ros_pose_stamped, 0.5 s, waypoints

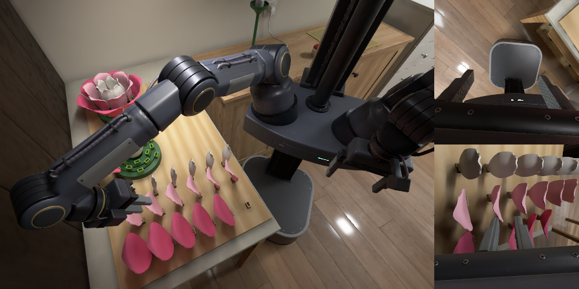R 551 -363 157, -44 28 -85, -67 52 52, 22. L 302 101 203, 0 0 -100, 0 -100 0, 100. Base. Camera 666 -121 684, -55 -22 -80, -39 92 2
right_pose: {position: {x: 0.5506, y: -0.3626, z: 0.1568}, orientation: {x: 0.428, y: -0.862, z: -0.233, w: 0.138}}
right_gripper: {position: 0.0225}
left_pose: {position: {x: 0.3016, y: 0.1009, z: 0.2031}, orientation: {x: -1.000, y: 0.000, z: 0.002, w: 0.001}}
left_gripper: {position: 0.1000}
base: {forward: 0.0000, left: 0.0000, turn_left: 0.000}

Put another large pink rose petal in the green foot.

right_pose: {position: {x: 0.5565, y: -0.3019, z: 0.1217}, orientation: {x: 0.266, y: -0.903, z: -0.319, w: 0.112}}
base: {forward: -0.0001, left: 0.0000, turn_left: 0.000}
